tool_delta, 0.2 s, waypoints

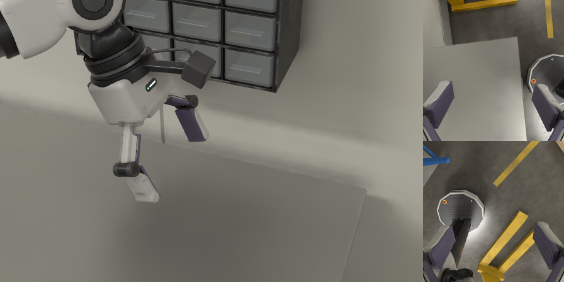R 222 533 -17, 0 100 0, 42 0 -91, 96. L -43 502 603, 38 92 -12, -48 9 -87, 96. Camera 1845, 0 61 79, 100 1 0

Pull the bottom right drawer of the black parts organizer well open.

R500499500 L500499500
